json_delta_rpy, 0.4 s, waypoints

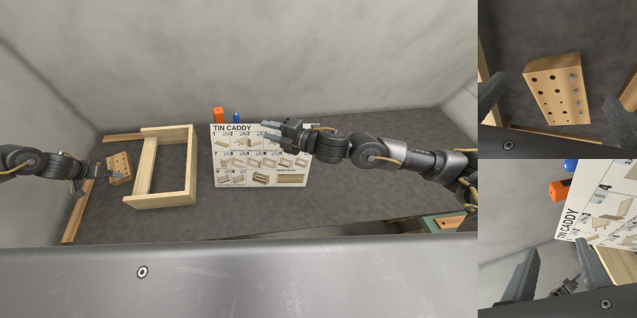R 510 -107 313, 61 72 -34, -22 -26 -94, 42. L 460 541 104, 31 -3 -95, 2 100 -3, 110. Base. Camera 118 -2 765, 53 -2 -85, -3 -100 0

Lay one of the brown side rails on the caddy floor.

{"right": {"position": {"x": 0.4, "y": -0.1, "z": -0.1}}, "left": {"position": {"x": -29.3, "y": 118.1, "z": -52.8}, "rotation": {"roll": 2.1, "pitch": 18.1, "yaw": 5.3}}}
